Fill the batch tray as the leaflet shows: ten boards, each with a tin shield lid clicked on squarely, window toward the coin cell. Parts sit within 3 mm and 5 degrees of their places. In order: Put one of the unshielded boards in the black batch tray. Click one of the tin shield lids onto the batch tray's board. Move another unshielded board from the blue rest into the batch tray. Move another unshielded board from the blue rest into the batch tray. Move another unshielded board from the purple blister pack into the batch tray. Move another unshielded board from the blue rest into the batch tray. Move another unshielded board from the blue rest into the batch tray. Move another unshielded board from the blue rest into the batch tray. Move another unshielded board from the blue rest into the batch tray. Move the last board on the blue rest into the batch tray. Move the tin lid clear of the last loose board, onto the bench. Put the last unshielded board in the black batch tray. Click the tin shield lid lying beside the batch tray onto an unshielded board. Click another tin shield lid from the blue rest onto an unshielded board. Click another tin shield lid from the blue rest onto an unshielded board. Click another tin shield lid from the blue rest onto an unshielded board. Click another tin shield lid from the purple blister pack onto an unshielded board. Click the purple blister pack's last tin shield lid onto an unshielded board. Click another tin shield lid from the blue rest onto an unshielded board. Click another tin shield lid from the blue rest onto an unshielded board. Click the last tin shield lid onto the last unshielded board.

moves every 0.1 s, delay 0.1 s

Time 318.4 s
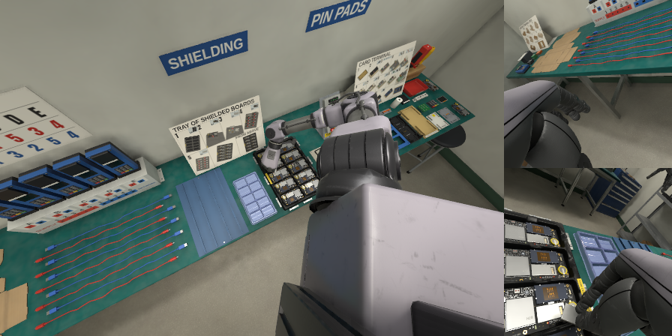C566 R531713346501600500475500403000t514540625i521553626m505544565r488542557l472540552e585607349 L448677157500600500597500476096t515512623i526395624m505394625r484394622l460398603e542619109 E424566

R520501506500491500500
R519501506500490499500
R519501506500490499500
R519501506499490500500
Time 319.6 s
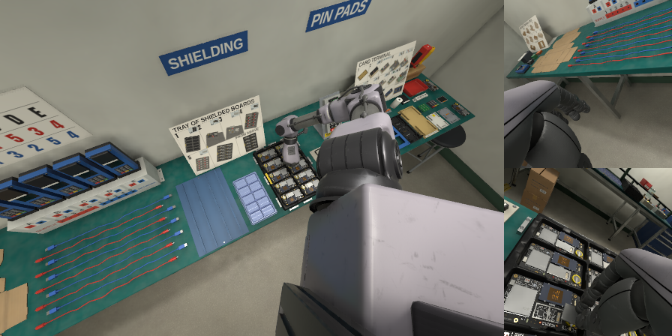C566 R556715354501600499519499402000t514540625i521553626m505544565r488542557l472540552e587604349 L448677157500600500597500476096t515512623i526395624m505394625r484394622l460398603e542619109 E424566

R515504505501492500500
R508503502
hold
R500500500500500499500
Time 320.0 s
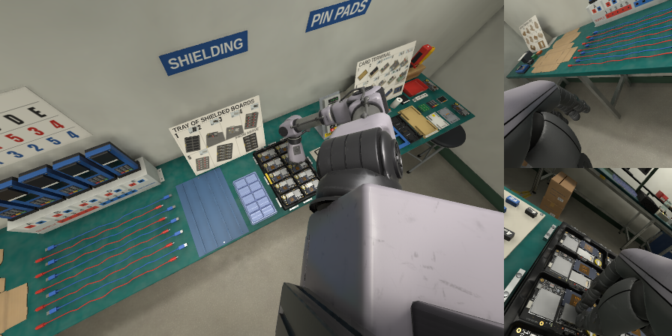C566 R561716356501600500528499404000t514540625i521553626m505544565r488542557l472540552e588604348 L448677157500600500597500476096t515512623i526395624m505394625r484394622l460398603e542619109 E424566

R500500500
R500500500500500500500
hold
R500501501
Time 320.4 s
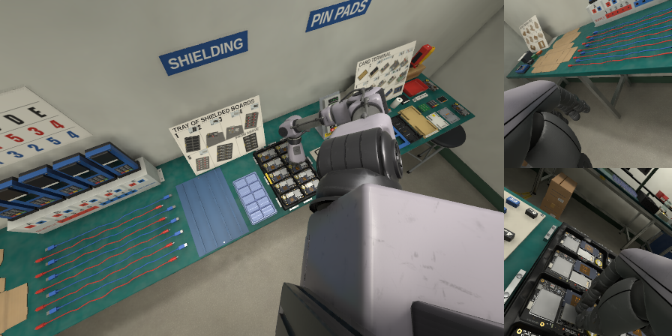C566 R562716356501600500528499404000t514540625i521553626m505544565r488542557l472540552e588605348 L448677157500600500597500476096t515512623i526395624m505394625r484394622l460398603e542619109 E424566

R500504501500500501500
R500507501
R500508500500500501500
R500507499
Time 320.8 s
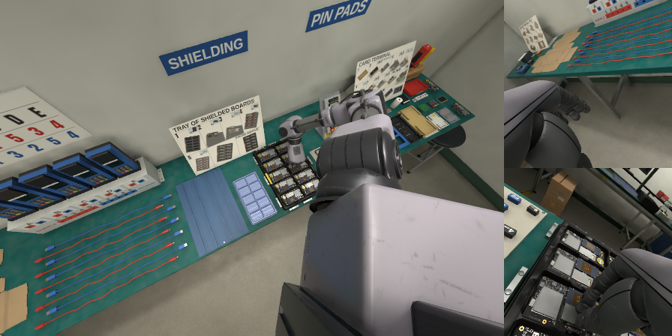C566 R562718357500600499528499404000t514540625i521553626m505544565r488542557l472540552e588608346 L448677157500600500597500476096t515512623i526395624m505394625r484394622l460398603e542619109 E424566

hold
R500501500
R500503500
R500505499
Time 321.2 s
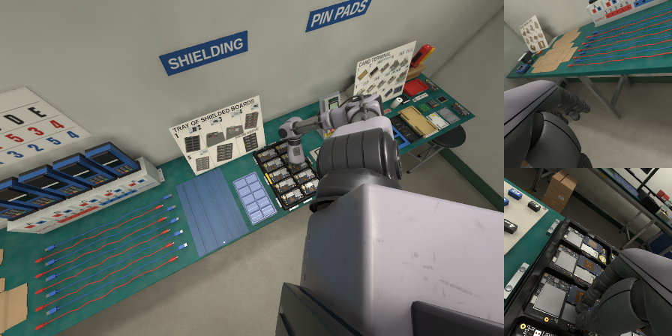C566 R561720356500600500528500404000t514540625i521553626m505544565r488542557l472540552e588609345 L448677157500600500597500476096t515512623i526395624m505394625r484394622l460398603e542619109 E424566

R500507499
R500509498
R500511497
R500512497
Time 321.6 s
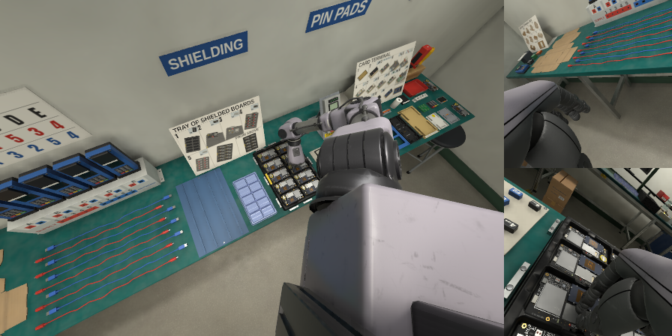C566 R561720356500600499528499404000t514540625i521553626m505544565r488542557l472540552e588611344 L448677157500600500597500476096t515512623i526395624m505394625r484394622l460398603e542619109 E424566

R500512497
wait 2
Rt502509497
R500507498t502505498i500495498m500500502r500500502l500499502
R499501499t501498499i500502499m500500506r500499505l500498505
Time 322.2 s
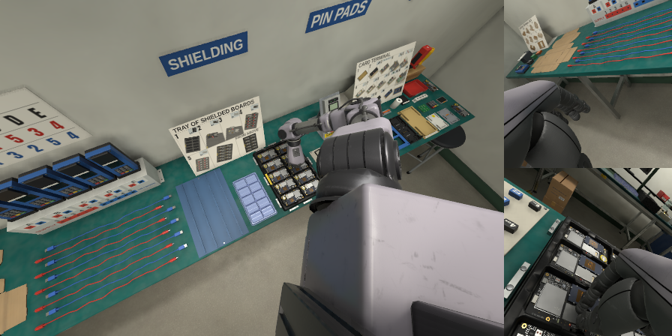C566 R561720356500600499528499404000t514540625i521553626m505544565r488542557l472540552e588610344 L448677157500600500597500476096t515512623i526395624m505394625r484394622l460398603e542619109 E424566

R499495500t501494499i500507499m500501507r500499505l501498506
R498490500t501493500i501508500m500500506r500499506l500499505
R494486500m500499504r500499505l500500503
R491486498t500498500i500502500l500500502
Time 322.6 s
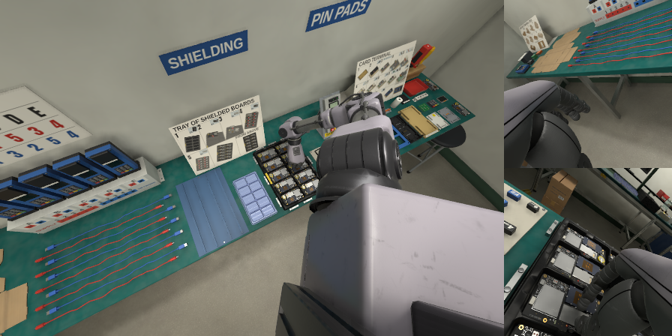C566 R561717356500600500527500404003t515534624i522560625m505544572r489541564l473537558e588605348 L448676157500600500597500476096t515512623i526395624m505394625r484394622l460398603e542618109 E424566

R493491498m500500501
hold
hold
hold
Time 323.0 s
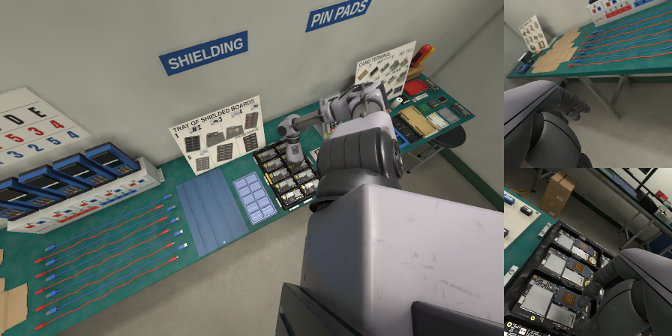C566 R559714356500600500528500404004t515533624i522560625m505544574r489540566l473537560e588602350 L448676157500600500597500476096t515512623i526395624m505394625r484394622l460398603e542619109 E424566

R497491500
R491482498t500497500i500502500
R478475495t500494500i501506500
R465472490t500491500i501509500
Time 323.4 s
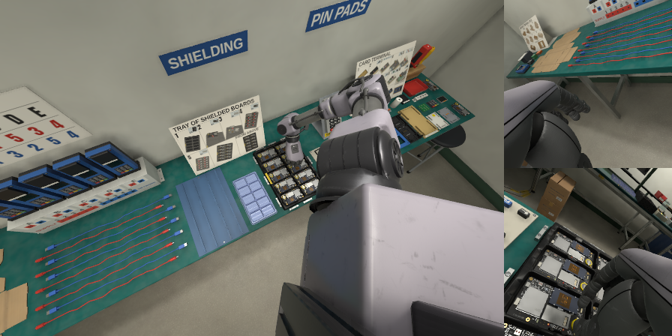C566 R556709355500600500528500404006t515532624i522561625m505544574r489540566l473537560e584593356 L448676157500600500597500476096t515512623i526395624m505394625r484394622l460398603e542619109 E424566

R457473485t500489500i501511500
R455475482t500489500i501511500
R454479480t500491500i501508500
R454482480
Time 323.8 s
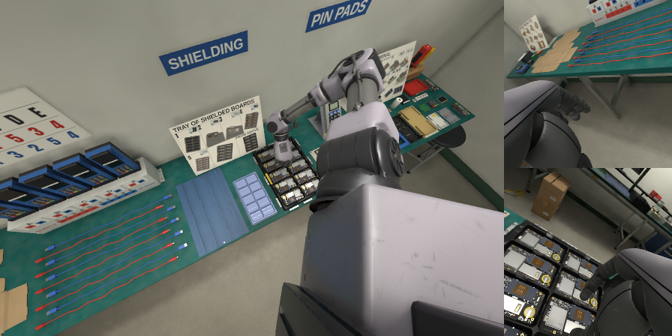C566 R538698348500600500528500404025t515519624i523575625m505544574r489540566l473537560e576587361 L448677157500600500597500476096t515512623i526395624m505394625r484394622l460398603e542619109 E424566

R452484477
R452485476
R454488475
R458491476
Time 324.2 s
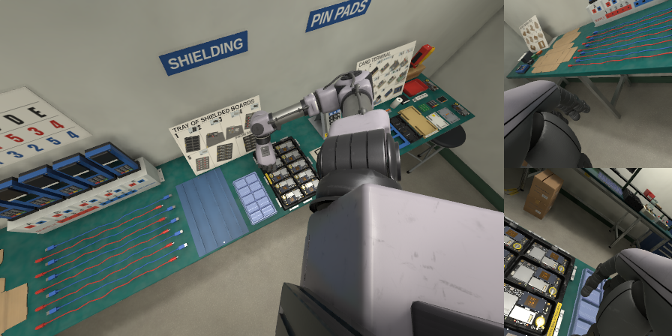C566 R517691339500600500528500404030t515515624i523577625m505544574r489540566l473537560e577608353 L448676157500600500597500476096t515512623i526395624m505394625r484394622l460398603e542619109 E424566

R475496480
R495501488
R504502495
hold
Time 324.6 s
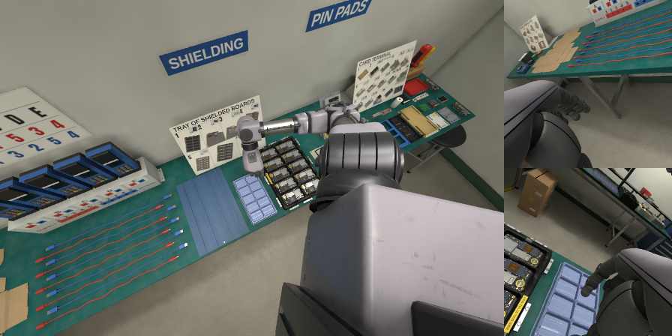C566 R509689331500600500528500404030t515515624i523577625m505544574r489540566l473537560e575618346 L449676157500600500597500476096t515512623i526395624m505394625r484394622l460398603e542619109 E424566

hold
hold
hold
hold
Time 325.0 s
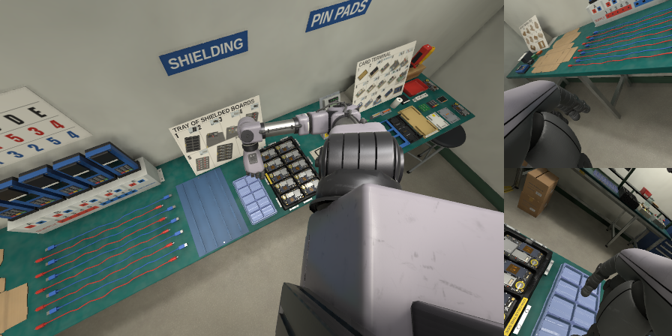C566 R509689331500600500528500404030t515515624i523577625m505544574r489540566l473537560e575618346 L448677157500600500597500476096t515512623i526395624m505394625r484394622l460398603e542619109 E424566

hold
hold
hold
hold
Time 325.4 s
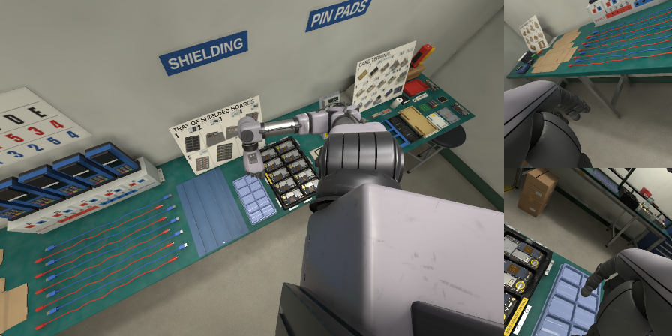C566 R509689331500600500528500404030t515515624i523577625m505544574r489540566l473537560e575618346 L448677157500600500597500476096t515512623i526395624m505394625r484394622l460398603e542619109 E424566

hold
hold
hold
hold
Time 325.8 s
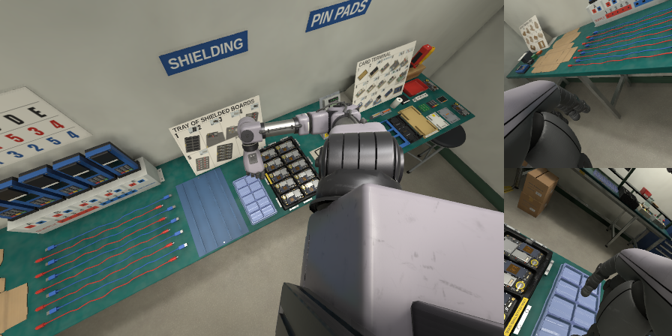C566 R509689331500600500528500404030t515515624i523577625m505544574r489540566l473537560e575618346 L448677157500600500597500476096t515512623i526395624m505394625r484394622l460398603e542619109 E424566

done
